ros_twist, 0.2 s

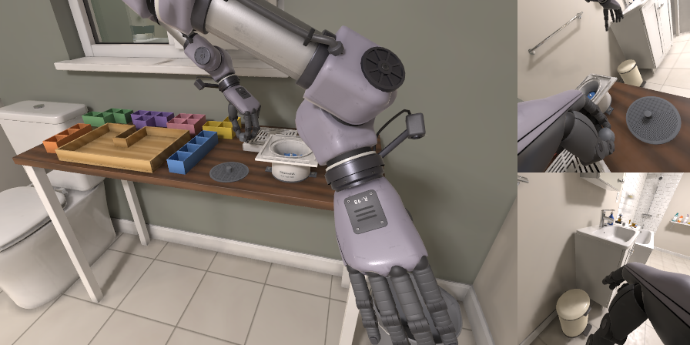R 606 -69 133, 41 15 -90, 35 -94 0, 96, tips 15 -12 123, 26 105 124, 5 106 125, -16 106 122, -40 102 103. L 144 351 78, -1 -1 -100, -97 24 1, 17, tips 15 -30 124, 22 -62 126, 5 -63 125, -12 -43 56, -28 -40 51. Base. Camera 553 -344 427, -40 76 -51, 90 44 -3

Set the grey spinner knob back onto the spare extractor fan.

right_twist: {linear: {x: 0.000, y: 0.000, z: 0.000}, angular: {x: 0.00, y: 0.00, z: 0.00}}
right_gripper: {position: 0.096}
right_thumb: {thumb_x: 0.000, thumb_y: 0.000, thumb_z: 0.000}
right_index: {index_x: 0.000, index_y: 0.000, index_z: 0.000}
right_middle: {middle_x: 0.000, middle_y: 0.000, middle_z: 0.000}
right_ring: {ring_x: 0.000, ring_y: 0.000, ring_z: 0.000}
right_little: {little_x: 0.000, little_y: 0.000, little_z: 0.000}
left_twist: {linear: {x: 0.057, y: -0.004, z: 0.040}, angular: {x: 0.01, y: -0.01, z: 0.99}}
left_gripper: {position: 0.002}
left_thumb: {thumb_x: 0.000, thumb_y: 0.000, thumb_z: 0.000}
left_index: {index_x: 0.000, index_y: 0.000, index_z: 0.000}
left_middle: {middle_x: 0.000, middle_y: 0.000, middle_z: 0.000}
left_ring: {ring_x: 0.000, ring_y: 0.000, ring_z: 0.000}
left_little: {little_x: 0.000, little_y: 0.000, little_z: 0.000}
cmd_vel: {linear: {x: 0.000, y: 0.000}, angular: {z: 0.00}}
